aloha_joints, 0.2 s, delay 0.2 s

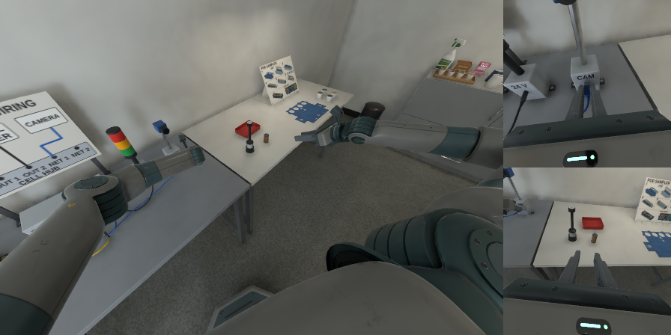R joints 103 95 -119 120 52 -25 -146, 582 -514 217, 80 17 -57, 21 -98 0, 34. L joints 73 -2 -104 52 24 -69 -79, 873 23 62, 76 30 -57, 36 -93 0, 15. Torso joints 755. Base. Head -26 47. Camera 126 -39 680, 61 -30 -73, -44 -90 0
[1.268, -0.030, -1.809, 0.912, 0.426, -1.204, -1.371, 0.12, 1.789, 1.659, -2.077, 2.088, 0.910, -0.429, -2.544, 0.27, 0.755, 0.000, 0.000, 0.000, -0.460, 0.820]

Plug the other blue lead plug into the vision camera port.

[1.262, -0.054, -1.801, 0.811, 0.436, -1.138, -1.411, 0.00, 1.789, 1.653, -2.079, 2.083, 0.909, -0.428, -2.541, 0.27, 0.755, 0.000, 0.000, 0.000, -0.460, 0.820]
